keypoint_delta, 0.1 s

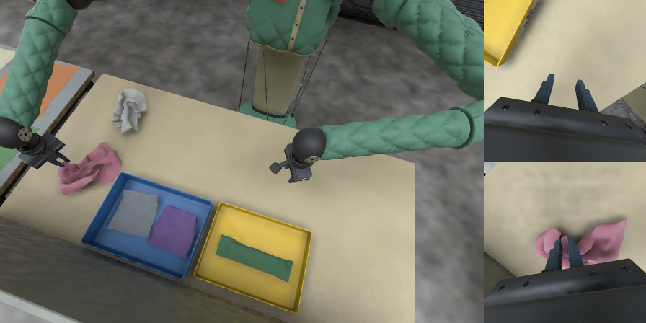R -632 770 319, -1 100 0, 56 0 83, 13. L 189 702 261, 0 100 0, -19 0 98, 42. Base. Camera 847, 3 92 40, 100 -4 0

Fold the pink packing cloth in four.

R508473502504501506497501496 L500500500 B500500500
